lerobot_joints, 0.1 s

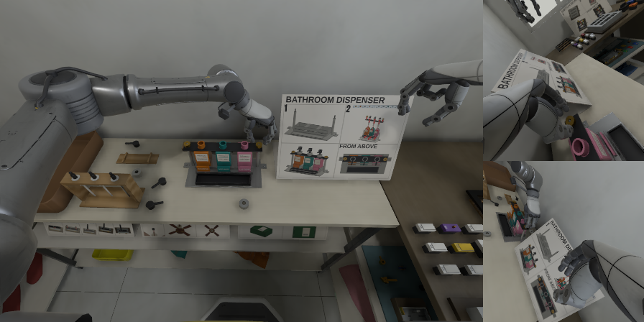R joints 103 104 -104 123 105 -42 0, 549 -416 327, 0 0 -100, 82 57 0, 36, tips 14 24 134, 26 77 136, 7 77 135, -11 43 71. L joints 77 35 -77 91 98 -47 -25, 640 -49 144, 0 -1 -100, -1 100 -1, 27, tips 15 -30 135, 25 -72 135, 6 -73 136, -11 -43 71. Torso joints 784. Base. Head 1 51. Camera 132 -1 653, 63 1 -78, 2 -100 0
{"right_j1.pos": 103.0, "right_j2.pos": 104.1, "right_j3.pos": -103.9, "right_j4.pos": 123.0, "right_j5.pos": 104.5, "right_j6.pos": -41.9, "right_j7.pos": -0.4, "right_grip.pos": 35, "right_thumb_x.pos": 14.3, "right_thumb_y.pos": 24.2, "right_thumb_z.pos": 133.7, "right_index_x.pos": 25.5, "right_index_y.pos": 77.0, "right_index_z.pos": 135.5, "right_middle_x.pos": 6.6, "right_middle_y.pos": 76.8, "right_middle_z.pos": 135.1, "right_ring_x.pos": -10.8, "right_ring_y.pos": 43.5, "right_ring_z.pos": 71.0, "left_j1.pos": 76.8, "left_j2.pos": 34.5, "left_j3.pos": -77.3, "left_j4.pos": 90.8, "left_j5.pos": 98.0, "left_j6.pos": -47.4, "left_j7.pos": -25.3, "left_grip.pos": 26, "left_thumb_x.pos": 15.0, "left_thumb_y.pos": -29.5, "left_thumb_z.pos": 134.7, "left_index_x.pos": 25.4, "left_index_y.pos": -72.5, "left_index_z.pos": 135.5, "left_middle_x.pos": 6.4, "left_middle_y.pos": -72.6, "left_middle_z.pos": 135.5, "left_ring_x.pos": -10.6, "left_ring_y.pos": -43.2, "left_ring_z.pos": 71.0, "t1.pos": 784.2, "forward.pos": 0.0, "left.pos": 0.0, "turn_left.pos": 0.0, "pan.pos": 1.1, "tilt.pos": 50.7}

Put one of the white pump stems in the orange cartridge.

{"right_j1.pos": 103.1, "right_j2.pos": 104.2, "right_j3.pos": -103.8, "right_j4.pos": 123.0, "right_j5.pos": 104.6, "right_j6.pos": -42.0, "right_j7.pos": -0.4, "right_grip.pos": 35, "right_thumb_x.pos": 14.3, "right_thumb_y.pos": 24.9, "right_thumb_z.pos": 133.7, "right_index_x.pos": 25.5, "right_index_y.pos": 76.8, "right_index_z.pos": 135.5, "right_middle_x.pos": 7.2, "right_middle_y.pos": 76.2, "right_middle_z.pos": 134.8, "right_ring_x.pos": -10.8, "right_ring_y.pos": 43.3, "right_ring_z.pos": 71.2, "left_j1.pos": 80.1, "left_j2.pos": 36.2, "left_j3.pos": -76.7, "left_j4.pos": 92.5, "left_j5.pos": 100.5, "left_j6.pos": -48.9, "left_j7.pos": -24.0, "left_grip.pos": 26, "left_thumb_x.pos": 15.4, "left_thumb_y.pos": -29.2, "left_thumb_z.pos": 134.0, "left_index_x.pos": 25.4, "left_index_y.pos": -72.3, "left_index_z.pos": 135.4, "left_middle_x.pos": 6.6, "left_middle_y.pos": -72.8, "left_middle_z.pos": 135.3, "left_ring_x.pos": -10.7, "left_ring_y.pos": -43.7, "left_ring_z.pos": 70.5, "t1.pos": 783.5, "forward.pos": -0.2, "left.pos": 0.0, "turn_left.pos": 0.0, "pan.pos": 1.1, "tilt.pos": 50.7}
